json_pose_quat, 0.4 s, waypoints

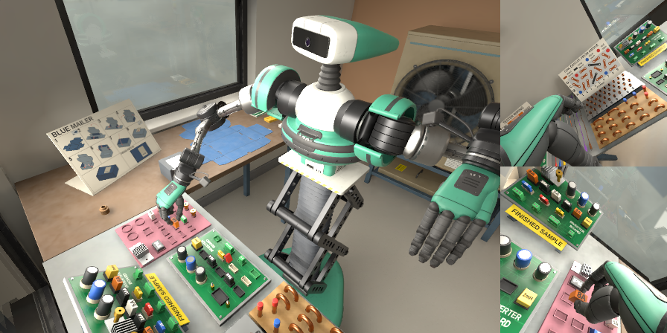R 497 -215 94, 0 1 -100, 100 -4 0, 3, tips 15 34 125, 16 59 126, 6 44 69, -10 40 62, -21 40 56. L 297 420 394, 0 -1 -100, -100 0 0, 96, tips 15 12 123, 21 -106 124, 4 -106 125, -13 -107 122, -28 -104 102. Base. Camera 775 449 783, -56 -60 -57, -73 69 0
{"right": {"position": [0.497, -0.215, 0.094], "rotation": [0.001, -0.720, -0.694, -0.004], "gripper": 0.003, "thumb": [0.015, 0.034, 0.125], "index": [0.016, 0.059, 0.126], "middle": [0.006, 0.044, 0.069], "ring": [-0.010, 0.040, 0.062], "little": [-0.021, 0.040, 0.056]}, "left": {"position": [0.297, 0.420, 0.394], "rotation": [0.003, 0.708, -0.706, 0.002], "gripper": 0.096, "thumb": [0.015, 0.012, 0.123], "index": [0.021, -0.106, 0.124], "middle": [0.004, -0.106, 0.125], "ring": [-0.013, -0.107, 0.122], "little": [-0.028, -0.104, 0.102]}, "base": [0.000, 0.000, 0.000]}

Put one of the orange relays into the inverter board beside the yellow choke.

{"right": {"position": [0.481, -0.121, 0.087], "rotation": [0.001, -0.716, -0.698, -0.003], "gripper": 0.000, "thumb": [0.016, 0.039, 0.123], "index": [0.017, 0.055, 0.124], "ring": [-0.010, 0.040, 0.061], "little": [-0.021, 0.039, 0.056]}}
